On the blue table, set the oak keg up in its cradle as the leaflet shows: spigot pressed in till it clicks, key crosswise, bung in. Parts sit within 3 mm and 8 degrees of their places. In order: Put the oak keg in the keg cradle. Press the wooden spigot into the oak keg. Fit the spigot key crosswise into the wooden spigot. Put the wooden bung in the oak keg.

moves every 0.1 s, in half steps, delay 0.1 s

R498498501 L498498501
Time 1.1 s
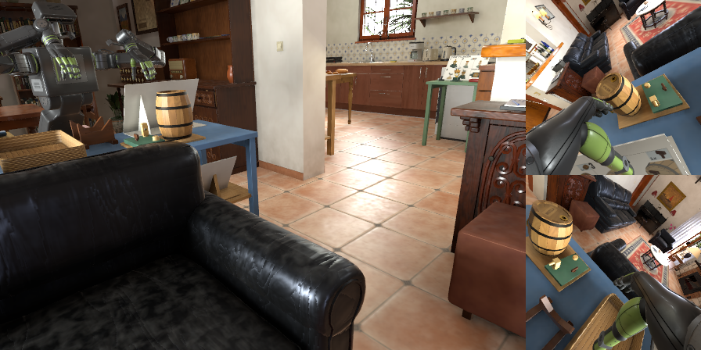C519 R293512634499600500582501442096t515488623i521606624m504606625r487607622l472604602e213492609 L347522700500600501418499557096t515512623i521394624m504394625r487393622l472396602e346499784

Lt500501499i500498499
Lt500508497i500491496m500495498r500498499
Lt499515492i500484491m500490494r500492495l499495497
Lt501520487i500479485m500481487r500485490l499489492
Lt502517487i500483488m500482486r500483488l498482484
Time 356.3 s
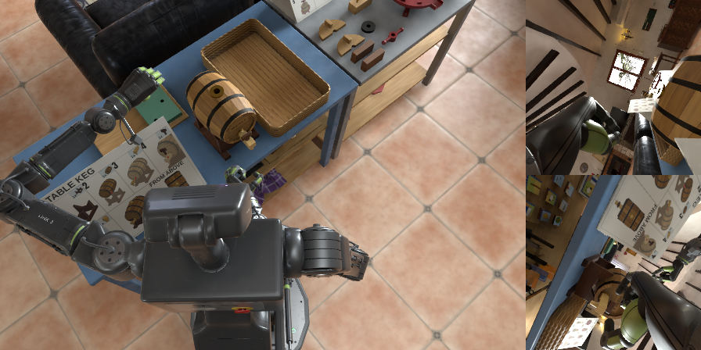C566 R472788382536520591407502536030t516516607i516578608m506543574r490540566l479539559e547790304 L410740433523559577426562474000t515460623i518449625m506456568r490459561l479460555e336718331

B500506493
B501507493
B501507492
B501508491
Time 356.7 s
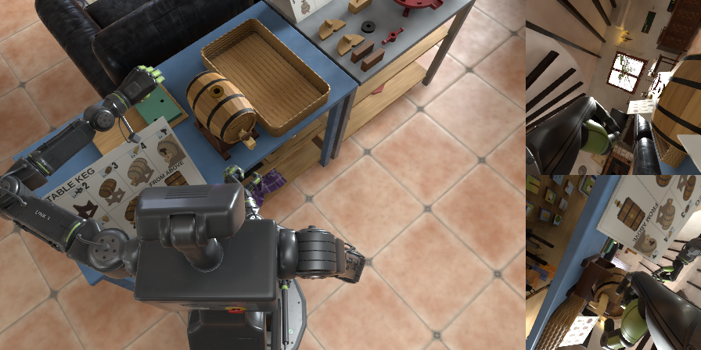C566 R471788382538520590408502538030t516516607i516578608m506543574r490540566l479539559e545790302 L411740434524559577426562475000t515460623i518449625m506456568r490459561l479460555e334718334

B501509490
B501510489
B501510489
B501510489
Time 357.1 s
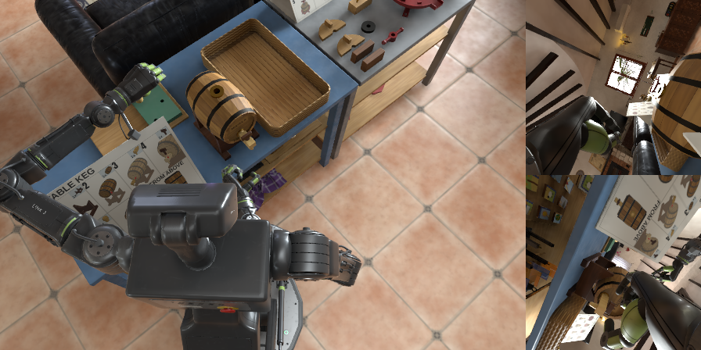C566 R470788382541520589409502541030t516516607i516578608m506543574r490540566l479539559e541790300 L411740436527559576425562478000t515460623i518449625m506456568r490459561l479460555e332718338

B501510488
B501510488
B501510488
B501510489
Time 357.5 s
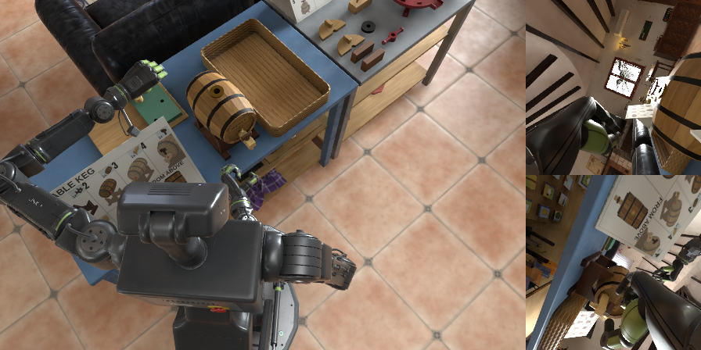C566 R469788382544520588410502545030t516516607i516578608m506543574r490540566l479539559e537790298 L412740439530559575424562480000t515460623i518449625m506456568r490459561l479460555e329718344

B501510488
B501510489
B501510489
B501509490
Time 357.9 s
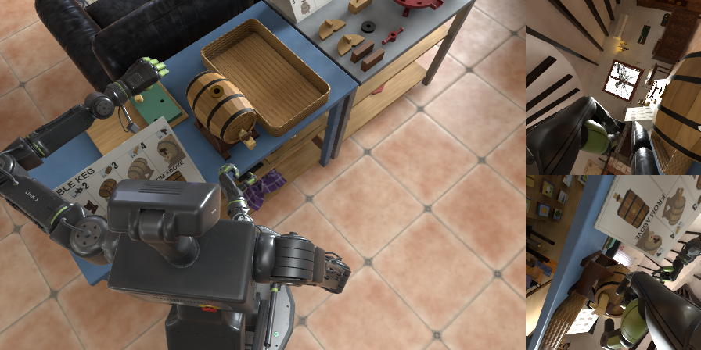C566 R468788382547520586412502548030t516516607i516578608m506543574r490540566l479539559e533790296 L413740441532559574424562483000t515460623i518449625m506456568r490459561l479460555e327718349

B501509490
B501508491
B501507492
B501506493
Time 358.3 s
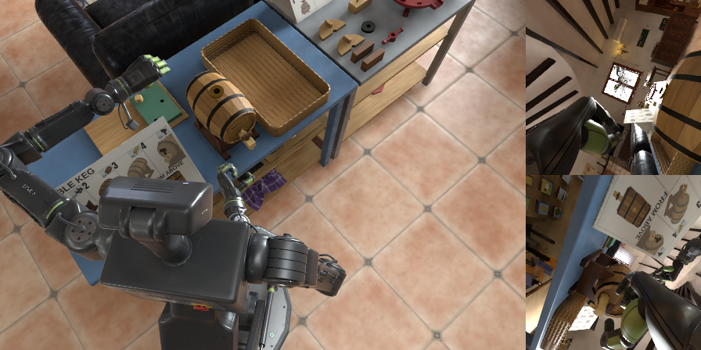C566 R467788383549520585413502550030t516516607i516578608m506543574r490540566l479539559e530790294 L414740443534559573423562485000t515460623i518449625m506456568r490459561l479460555e325718353

B500506493
B500505494
B500504496
B500503497
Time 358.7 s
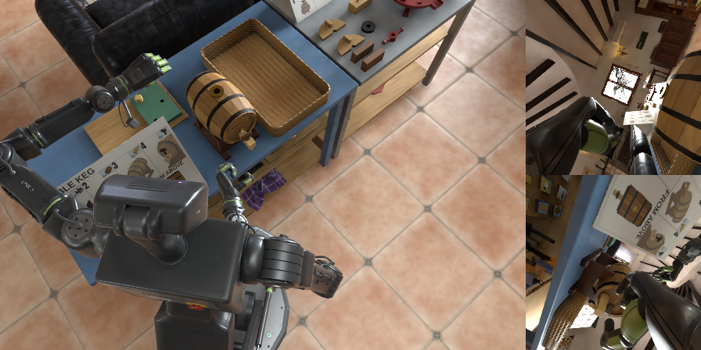C566 R467788383551520584414502552030t516516607i516578608m506543574r490540566l479539559e528790293 L415740443536559572423562487000t515460623i518449625m506456568r490459561l479460555e324718356

hold
hold
B501500499
B501501499
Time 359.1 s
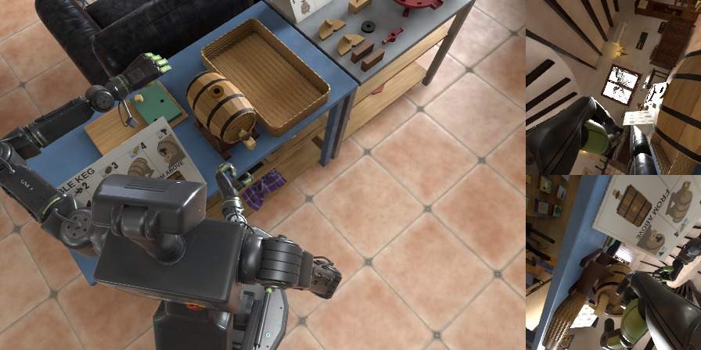C566 R467788383551520584415502552030t516516607i516578608m506543574r490540566l479539559e527790293 L415740444536559572423562487000t515460623i518449625m506456568r490459561l479460555e324718356

B500502498
B500502498
B500503497
B500504496
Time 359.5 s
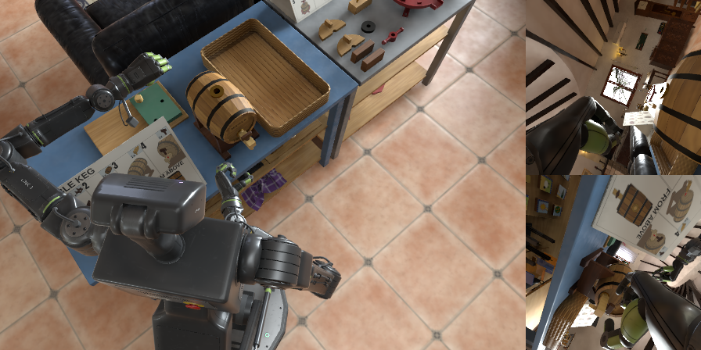C566 R466788383552520583415502553030t516516607i516578608m506543574r490540566l479539559e526790292 L415740444536559572423562487000t515460623i518449625m506456568r490459561l479460555e324718357

B500504495
B501504495
B501504495
B500505495
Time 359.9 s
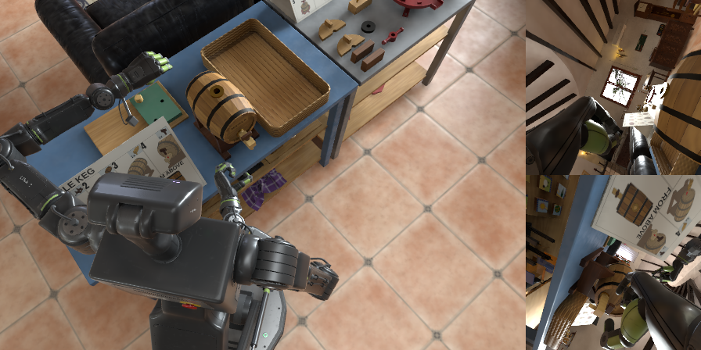C566 R466788383553520582416502554030t516516607i516578608m506543574r490540566l479539559e524790292 L416740445538559571423562489000t515460623i518449625m506456568r490459561l479460555e323718360

B500505495
B501505494
B501505494
B500505494
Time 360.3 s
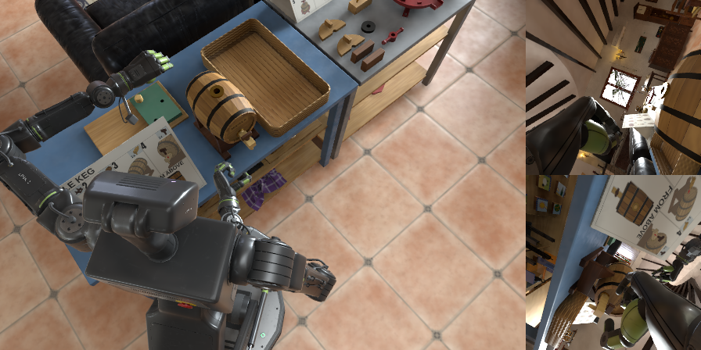C566 R465788383555520581417502555030t516516607i516578608m506543574r490540566l479539559e522790291 L416740446539559570423562490000t515460623i518449625m506456568r490459561l479460555e322718362

B500505495
B501505495
B501504495
B500503496
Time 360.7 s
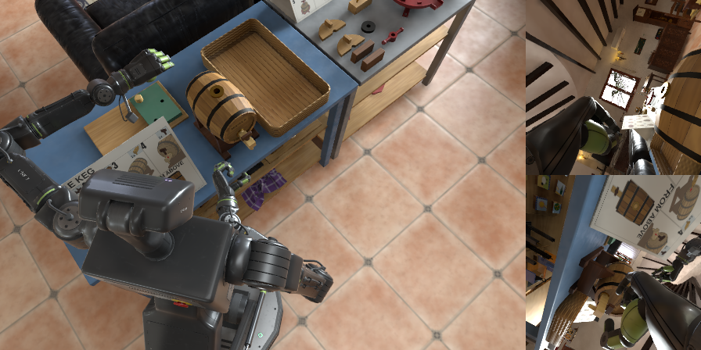C566 R465788383556520581418502557030t516516607i516578608m506543574r490540566l479539559e520790290 L417740447540559570422563491000t515460623i518449625m506456568r490459561l479460555e321718365

B500503497
B500503497
hold
B500501499
